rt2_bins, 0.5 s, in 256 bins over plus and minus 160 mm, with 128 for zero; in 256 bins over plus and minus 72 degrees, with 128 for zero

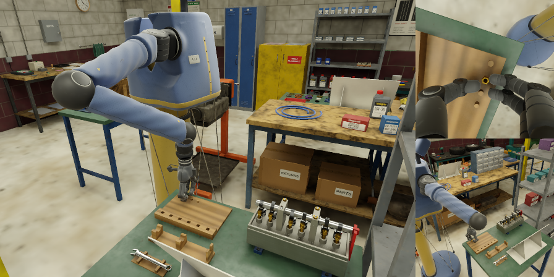R 377 -381 11, 0 -1 -100, -43 90 -1, 14, tips 0 -19 159, 15 18 160, -15 17 160. Camera 1124 -1098 763, -59 70 -41, 77 64 -2

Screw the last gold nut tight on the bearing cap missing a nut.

0 128 128 128 128 128 128 249 128 129 128 128 126 128 128 122 128
